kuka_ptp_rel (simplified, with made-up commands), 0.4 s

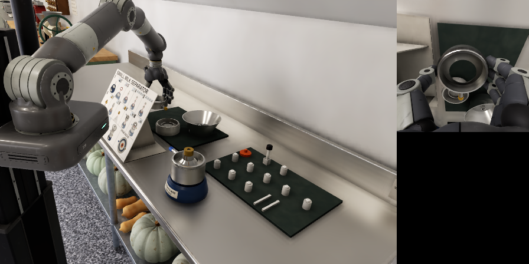R joints -78 63 7 56 -28 72 21, 178 722 117, 1 1 -100, 73 68 2, 110, tips 0 -68 176, 30 58 178, 0 65 178, -30 58 178. Torso joints 915. Base. Camera 489 -637 620, -6 90 -44, 99 9 6

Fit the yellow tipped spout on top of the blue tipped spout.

PTP_REL {A1 7.50, A2 -8.97, A3 0.50, A4 14.30, A5 2.04, A6 -6.84, A7 -2.83}
GRIP(95.2)
